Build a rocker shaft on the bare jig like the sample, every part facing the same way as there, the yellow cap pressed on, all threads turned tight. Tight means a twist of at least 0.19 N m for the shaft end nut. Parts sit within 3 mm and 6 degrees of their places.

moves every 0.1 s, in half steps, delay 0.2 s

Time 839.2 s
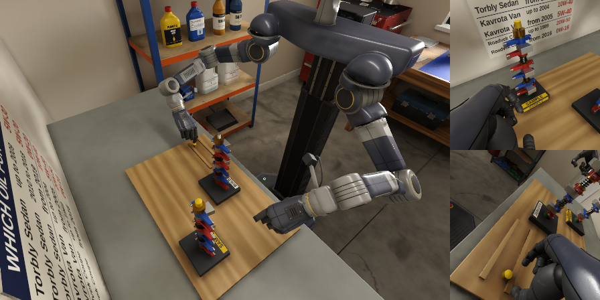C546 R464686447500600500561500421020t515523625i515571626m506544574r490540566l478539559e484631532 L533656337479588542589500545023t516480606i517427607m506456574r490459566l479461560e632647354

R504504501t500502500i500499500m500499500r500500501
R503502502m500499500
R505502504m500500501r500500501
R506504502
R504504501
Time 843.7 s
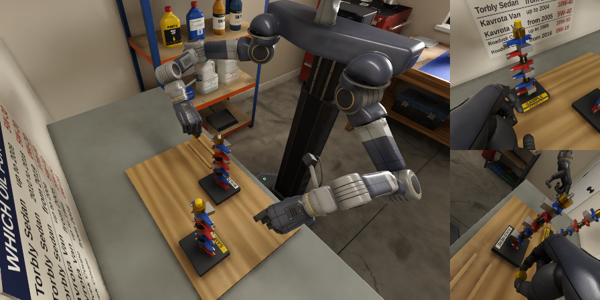C546 R474654418500600500561500421004t515533624i516559625m506545563r490542556l478542551e469617513 L533656337479588542589500545023t516480606i517427607m506456574r490459566l479461560e632647354

R518420439e484450431
R527422440e489452434
R537428440e494452434
R551436441e499456437
R558450446e503464442
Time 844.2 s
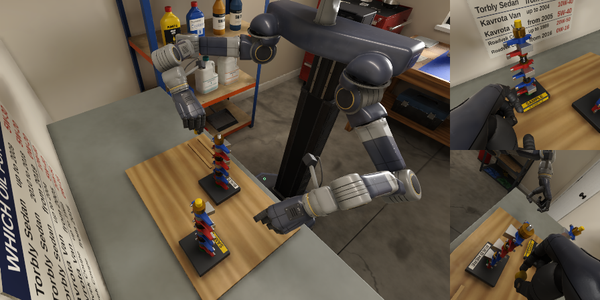C546 R480630399500600501561500421004t515533624i516559625m506545563r490543556l478542551e464600491 L533656337479588542589500545023t516480606i517427607m506456574r490459566l479461560e632647354

R560466452
R553480462
R540488473
R525494483
hold
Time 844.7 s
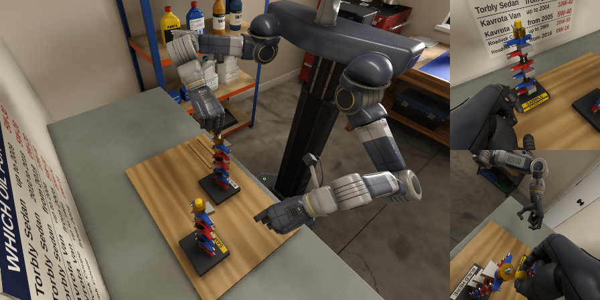C546 R495622386500600500561500421004t515533624i516559625m506545563r490543556l478542551e465593478 L533656337479588542589500545023t516480606i517427607m506456574r490459566l479461560e632647354

R502500501
hold
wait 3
R501500506
hold
hold
